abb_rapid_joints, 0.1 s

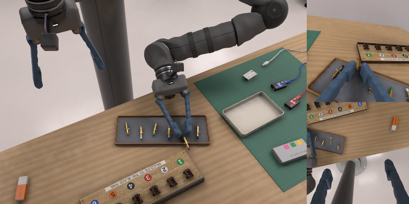R joints 94 38 -80 123 -123 123 -145, 400 -115 249, 0 0 -100, 16 -99 0, 124. L joints 54 39 -113 124 9 -115 -33, 481 141 26, 94 1 -34, 1 -100 0, 13. Camera 880 -40 697, -61 15 -78, 25 97 -1
T_ROB_R: MoveAbsJ [93.6,37.5,-79.5,122.9,-123.2,122.8,-145.5], vmax, fine, tool0;
T_ROB_R: g_MoveTo 124.0;
T_ROB_L: MoveAbsJ [54.1,39.0,-112.9,124.4,8.9,-114.5,-33.0], vmax, fine, tool0;
T_ROB_L: g_MoveTo 13.0;

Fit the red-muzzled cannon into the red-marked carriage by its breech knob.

T_ROB_L: MoveAbsJ [53.9,38.6,-112.6,124.1,9.7,-115.5,-33.7], vmax, fine, tool0;
